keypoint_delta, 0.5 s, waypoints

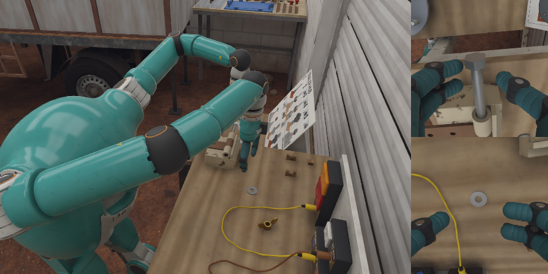R 123 583 650, 2 100 -7, 32 6 94, 51, tips 0 -39 139, 12 29 131, -12 28 131. L 111 627 893, -2 99 -14, 93 -4 -37, 34, tips 0 26 145, 12 -25 147, -12 -25 147. Base. Camera 692, 0 61 79, 100 0 0

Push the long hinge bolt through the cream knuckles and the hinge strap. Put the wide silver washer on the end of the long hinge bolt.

R518536482477504534514497489t500505493i500496499m500498500 L511505539482489459497495469t500500500i500500500m500500500
